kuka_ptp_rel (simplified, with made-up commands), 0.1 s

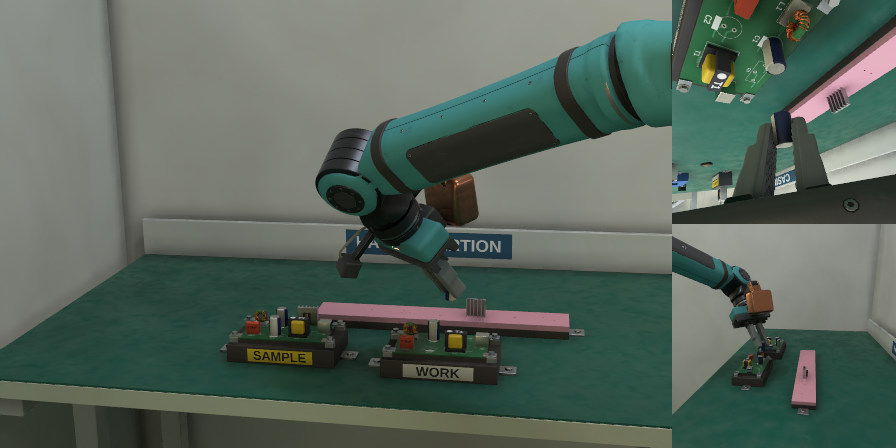R joints -74 -15 126 -40 83 115, 303 331 107, 57 -32 -76, 52 86 2, 14. Camera -851 -83 491, 87 44 -24, 44 -90 -2

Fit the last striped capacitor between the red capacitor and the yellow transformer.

PTP_REL {A1 -0.18, A2 1.31, A3 -0.18, A4 2.58, A5 1.47, A6 4.81}
GRIP(0.0)
